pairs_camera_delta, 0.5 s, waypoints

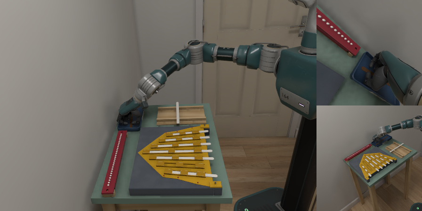R -127 87 1116, 7 80 60, -100 6 4, 6, tips 18 31 107, 18 62 108, 7 43 73, -10 41 64, -21 39 58. Base. Camera 1472, -7 -87 -49

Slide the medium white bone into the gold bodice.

position x=-1 y=-24 z=-13 thumb thumb_x=+0 thumb_y=+0 thumb_z=+0 index index_x=+0 index_y=+0 index_z=+0 middle middle_x=+0 middle_y=+0 middle_z=+0 ring ring_x=+0 ring_y=-1 ring_z=+2 little little_x=+0 little_y=+0 little_z=+2 | base forward=+0 left=+0 turn_left=+0.0
